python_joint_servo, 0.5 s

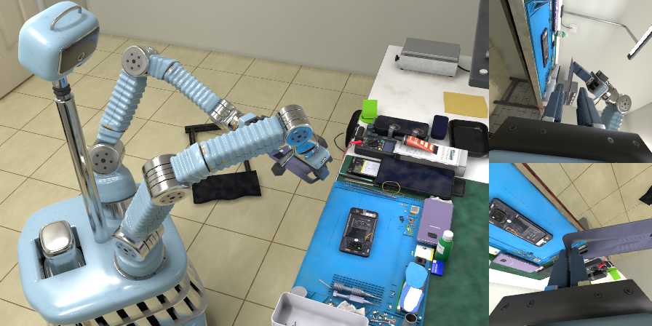R joints 52 9 51 67 -16 79 -26, 526 -401 137, 45 13 -88, -28 96 -1, 9. L joints -18 28 25 106 118 29 120, 471 -231 123, 28 -96 0, 0 0 100, 26. Torso joints 243. Camera -69 -1319 1040, 30 72 -63, 91 -40 -3
right.servo_j([0.914, 0.164, 0.885, 1.174, -0.286, 1.371, -0.452])
right.gripper.move(0.009)
left.servo_j([-0.321, 0.482, 0.441, 1.859, 2.067, 0.499, 2.089])
left.gripper.move(0.026)
torso.move(0.243)

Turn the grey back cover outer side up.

right.servo_j([0.914, 0.164, 0.885, 1.174, -0.285, 1.372, -0.452])
right.gripper.move(0.007)
left.servo_j([-0.397, 0.603, 0.437, 1.719, 2.103, 0.442, 2.051])
